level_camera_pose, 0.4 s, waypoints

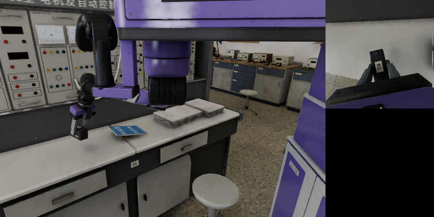R -410 441 876, -36 93 12, 57 12 81, 43. Camera 582, 0 35 94, 100 0 0
R397610469464593512557512581043

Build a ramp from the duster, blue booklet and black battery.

R422610498463592513567517573033
